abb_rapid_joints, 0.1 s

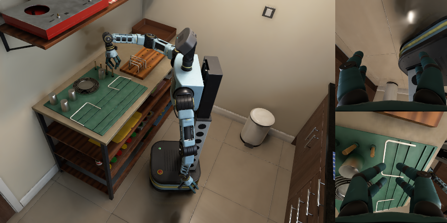R joints 84 49 -75 65 -85 105 37, 529 -334 981, -18 18 -97, -92 31 23, 20, tips 19 -18 131, 19 18 131, -19 18 131, -19 -18 131. L joints -12 32 -75 42 -122 17 -22, -63 328 419, -31 -5 -95, 70 -68 -19, 112, tips 19 66 131, 19 -66 131, -19 -66 131, -19 66 131. Torso joints 685. Base. Camera 292 1220 2128, -9 -69 -72, -99 3 10
T_ROB_R: MoveAbsJ [84.0,49.1,-75.5,65.3,-84.6,104.7,36.8], vmax, fine, tool0;
T_ROB_R: g_MoveTo 20.0;
T_ROB_R: Set_thumb [18.6,-18.1,130.9];
T_ROB_R: Set_index [18.6,18.1,131.1];
T_ROB_R: Set_middle [-18.6,17.8,131.2];
T_ROB_R: Set_ring [-18.6,-17.6,130.9];
T_ROB_L: MoveAbsJ [-12.4,32.3,-75.3,42.3,-121.9,16.7,-22.2], vmax, fine, tool0;
T_ROB_L: g_MoveTo 111.7;
T_ROB_L: Set_thumb [18.6,66.1,131.0];
T_ROB_L: Set_index [18.6,-66.1,131.0];
T_ROB_L: Set_middle [-18.6,-66.1,131.0];
T_ROB_L: Set_ring [-18.6,66.1,131.0];
Set_torso [684.9];
Set_base [0.0,0.0,0.0];

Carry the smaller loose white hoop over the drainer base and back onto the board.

T_ROB_R: MoveAbsJ [84.6,38.4,-77.8,50.8,-85.5,107.6,41.3], vmax, fine, tool0;
T_ROB_R: g_MoveTo 20.5;
T_ROB_R: Set_thumb [18.6,-18.0,130.9];
T_ROB_R: Set_index [18.6,18.4,131.0];
T_ROB_R: Set_middle [-18.6,18.1,131.1];
T_ROB_R: Set_ring [-18.6,-18.3,130.9];
T_ROB_L: MoveAbsJ [-12.4,32.4,-75.3,42.3,-122.0,16.6,-22.1], vmax, fine, tool0;
Set_base [0.0,-0.1,0.0];
